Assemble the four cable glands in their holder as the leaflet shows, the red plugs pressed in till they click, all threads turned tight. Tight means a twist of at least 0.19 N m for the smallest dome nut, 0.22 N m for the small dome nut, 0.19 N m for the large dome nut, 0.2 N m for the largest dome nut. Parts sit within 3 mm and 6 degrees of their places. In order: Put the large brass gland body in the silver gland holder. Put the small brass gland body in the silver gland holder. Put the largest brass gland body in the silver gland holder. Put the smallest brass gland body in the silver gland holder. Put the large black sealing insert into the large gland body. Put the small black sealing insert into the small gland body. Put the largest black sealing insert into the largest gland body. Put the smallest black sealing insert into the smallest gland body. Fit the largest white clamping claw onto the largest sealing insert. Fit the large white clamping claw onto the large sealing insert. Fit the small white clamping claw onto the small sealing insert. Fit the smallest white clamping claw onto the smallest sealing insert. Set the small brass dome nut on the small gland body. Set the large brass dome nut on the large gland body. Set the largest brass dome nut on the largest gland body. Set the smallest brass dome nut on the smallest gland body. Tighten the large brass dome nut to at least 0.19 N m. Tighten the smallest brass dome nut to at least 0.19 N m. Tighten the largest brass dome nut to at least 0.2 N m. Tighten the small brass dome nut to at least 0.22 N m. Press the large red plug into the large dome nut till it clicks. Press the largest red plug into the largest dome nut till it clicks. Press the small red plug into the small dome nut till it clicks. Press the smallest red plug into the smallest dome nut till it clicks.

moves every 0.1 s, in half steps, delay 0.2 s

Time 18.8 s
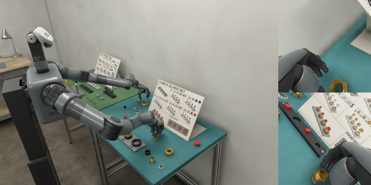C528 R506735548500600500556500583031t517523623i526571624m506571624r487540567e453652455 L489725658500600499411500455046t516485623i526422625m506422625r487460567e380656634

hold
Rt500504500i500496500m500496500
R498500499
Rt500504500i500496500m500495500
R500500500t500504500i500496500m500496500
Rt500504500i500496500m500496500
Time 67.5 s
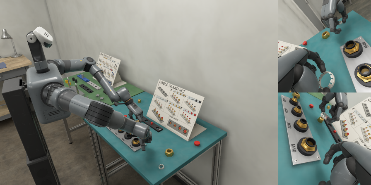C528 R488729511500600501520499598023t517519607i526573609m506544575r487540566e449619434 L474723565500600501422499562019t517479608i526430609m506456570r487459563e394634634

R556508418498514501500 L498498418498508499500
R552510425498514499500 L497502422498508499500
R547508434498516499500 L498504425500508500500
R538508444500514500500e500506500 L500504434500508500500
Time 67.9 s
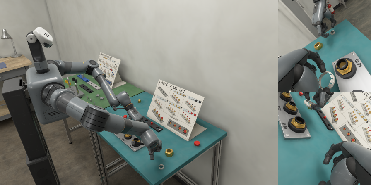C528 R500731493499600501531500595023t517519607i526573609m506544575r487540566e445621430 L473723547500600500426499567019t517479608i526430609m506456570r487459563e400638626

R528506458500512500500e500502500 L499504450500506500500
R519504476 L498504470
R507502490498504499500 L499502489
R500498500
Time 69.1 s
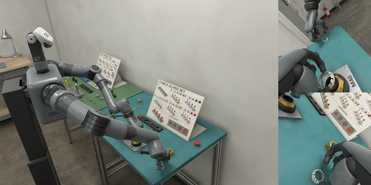C528 R509738482499600500541500591023t517519607i526573609m506544575r487540566e445627430 L473728534501600501429500571019t517479608i526430609m506456570r487459563e405644616

R500518500 L500514500501500498500
R499510498 L498510499
L500508500
L500504500
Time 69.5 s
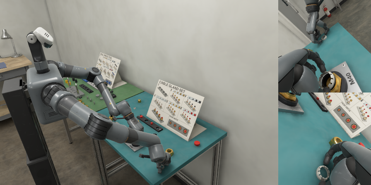C528 R509744482499600500541500591023t517519607i526573609m506544575r487540566e446632432 L474732534502600501430501571019t517479608i526430609m506456570r487459563e404648615

hold
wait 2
Rt500505500i499495500 Lt500499500i500502500
Lt500499500i500501500
Ri499495500 Lt500501500i500499500
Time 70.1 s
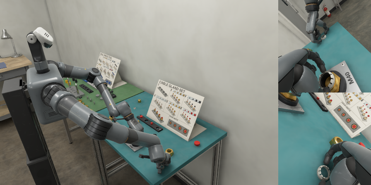C528 R509744482500600500541500591023t517519607i526573609m506544575r487540566e446632432 L473733534502600501430501571019t517479608i526430609m506456570r487459563e404649615

Rt500502500i499495500 Lt500502500i500498500
Rt500502500i499495500 Lt500503500i500497500
Rt500498500i500499500 Lt500504500i500496500
R500502500t501499499i500500499m500500498r500500498 Lt500502500m500500502r500501502
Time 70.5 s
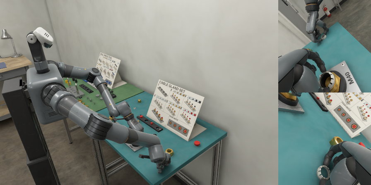C528 R509744482500600500541500591015t517524608i526567609m506544575r487540566e446632432 L474733534502600501430501571021t517480608i526429609m506456570r487459563e404649615

Rt501503499i500498499m500500497r500500497 Lm500500503r500501503
R500496500m500500497 L499494504500502500500m500500503
R500490500m500500498r500500498 L494480507m500500502r500500502e503476511
R497480503t500501500m500500498 L484474518500504500500m500500502e497468526
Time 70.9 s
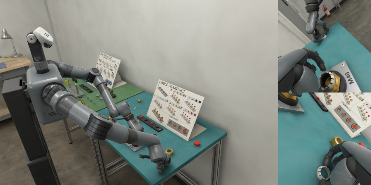C528 R509744482500600500541500591015t517523607i526566608m506544573r487540565e446632432 L473733534502600501430501571026t517483608i527425609m506456572r487460564e404649615

R493466509500498500500 L469478535500506500500
R486458521500496500500i500497499 L454486554499508502500
R475454539500494500500 L443490569499508502500
R465458552500494500500 L436494580500508500500
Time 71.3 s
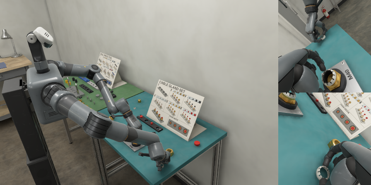C528 R508740483500600500541500591014t518525608i526566609m506544570r487540563e445629431 L470729538502600501432501573026t517483608i527425609m506456575r487460566e403644621

R461466558500494500500e507458506 L431498584500508500500e466484540
R459472559500494500500e511460513 L429500584501506502500
R459478559500494500500e514460518 L429500584499506502500
R460484555500494500500 L435502577499508502500
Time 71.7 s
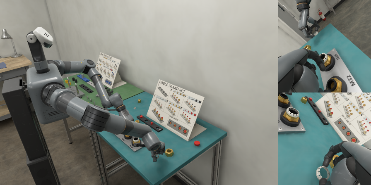C528 R502731493500600500536500593014t517525608i526566609m506544570r487540563e446620431 L457727554502600501436501577026t517483608i527425609m506456575r487460566e391638635

R463486550502496501500 L443502569499508502500
R466488547502496501500 L449502563499506502500
R463490550500496500500 L444504565501506502500
R460490555500496500500 L436506573502506501500
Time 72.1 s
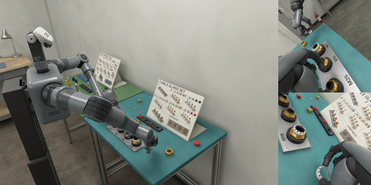C528 R493727505500600500532500595014t517525608i526566609m506544570r487540563e448613434 L443727571502600500440501580026t517483608i527425609m506456575r487460566e378629646

R458488561502494499500 L432506581500506500500
R457490563501494498500 L431508584499508502500
R457492563500494500500 L432508587501508502500
R457494563502494501500 L433510585501508502500
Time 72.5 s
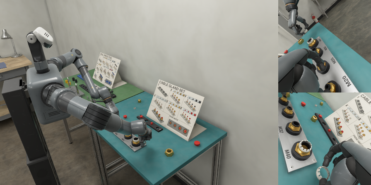C528 R485724517500600500529500596014t517525608i526566609m506544570r487540563e446620431 L429728587502600501444500583026t517483608i527425609m506456575r487460566e367620651

R462496556502496501500 L442510575e488458497
R467498545500496500500 L451508563499504502500e465492505
R470498541500496500500 L451508557499506502500e454504508
R466498549500496500500 L445510563501506502500e446506508
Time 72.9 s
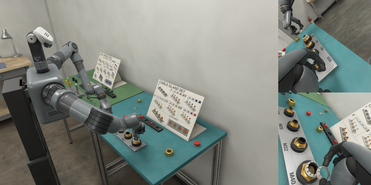C528 R475723531500600500525500597014t517525608i526566609m506544570r487540563e448629434 L414730607502600501448500585026t517483608i527425609m506456575r487460566e359607651

R462498556500494500500 L440512574501506502500e445504505
R458500561501494498500 L437512576499508502500e449506502
R457504563501494498500 L444512565499508502500e458508501
R463506552500494500500 L458510553500506500500e463510500
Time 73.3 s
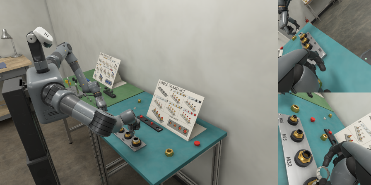C528 R467722542500600500521500598014t517525608i526566609m506544570r487540563e451635440 L401732621501600501452499588026t517483608i527425609m506456575r487460566e347608652

R473506538 L473508538500506500500e477508500
R483504522500498500500 L483504522e485506500
R493502509 L494502507
hold
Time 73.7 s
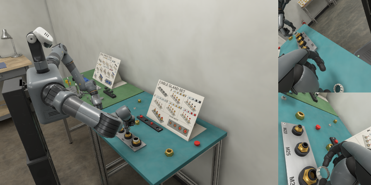C528 R460723552500600500518500598014t517525608i526566609m506544570r487540563e453641445 L393734631501600501456500590026t517483608i527425609m506456575r487460566e342610652

hold
R501502498 L500502500t501499500i500501500
R501514498499500502500 L498520499t500495500i499505500
R501526498499500504500 L498538499t500495500e505532504
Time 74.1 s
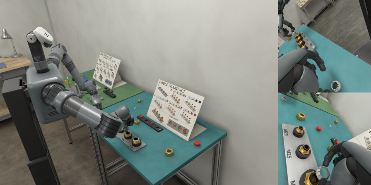C528 R459724553500600500518500598014t517525608i526566609m506544570r487540563e453642446 L392734632500600501457500590026t517483608i527425609m506456575r487460566e341610653

R498528499500500506500 L498540499499500502500t500500499i500501499e505536504
R499524498 L498534501t500499499i500501499m500500498r500500499e501532502
R501518498499500502500 L500524500t500501500i500501500m500500499r500500501e498526501
R499514498 L498518499t500501500i500501500m500500501r500500501
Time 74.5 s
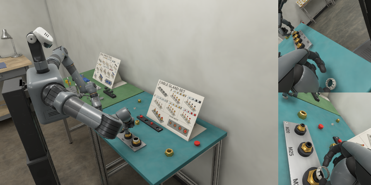C528 R459728553497600500517501598014t517525608i526566609m506544570r487540563e453643447 L392740632499600500457500590020t517479608i526429609m506456575r487460566e342616653

R500508500 Lt500499500i500502500m500500499r500500499
R500506500 L500504500t500499500i500501500m500500501r500500499
R500504500 L500502500t500498500i500502500m500500499r500500499
Li500499500m500500501r500500501
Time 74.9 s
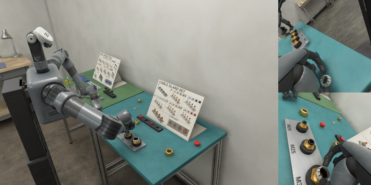C528 R459731552497600499517501598014t517525608i526566609m506544570r487540563e453645447 L392744632499600500457499590020t517480607i526430609m506456574r487460567e342620653

Lt500499500
hold
Rt499500499i500498499 Lt500498500i500502500
Rt499500500i500499500 Lt500495500i500504500
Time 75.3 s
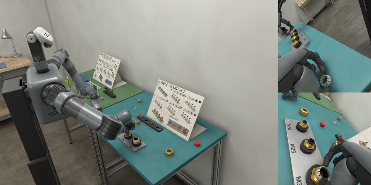C528 R459732552497600499517501598014t517525608i526566609m506544570r487540563e453645447 L392745632499600500457499590018t517477607i526431608m506456575r487460567e342620653

Rt500499500i500501500 Li500504500
Rt501499500i500502500 Li500504500
Rt501498500i500503500 Lt500498500i500504500
Rt500497500i500503500 Li500504500
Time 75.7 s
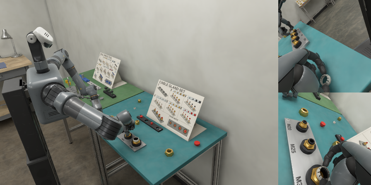C528 R459732552497600499517501598015t517524608i526566609m506544570r487540563e453645447 L392745632499600500457499590012t517473607i526434608m506456575r487460567e342620653

Ri500504500m500500502r500500502 Lt500502500i500500501
Rm500500503r500500503 Lt500501500i500500499m500500498r500500498
R500498500m500500504r500500503 L500500500m500500497r500500497
R501486498 L500494500t500498500i500502500m500500497
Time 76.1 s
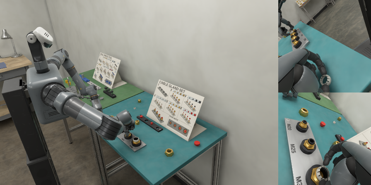C528 R459732552497600499517501598020t517521608i526570609m506544571r487540564e453645447 L392745632499600500457499590011t517473607i525437609m506456575r487460567e342620653

R503470497r500500501 L501486498i500502500m500500497r500500498
R508460486500502500500m500500501 L504472495e480488498
R515456475 L510460488500498500500i500502500e476480497
R520460464500502500500 L522454475500496500500t501498500r500499499e484476498
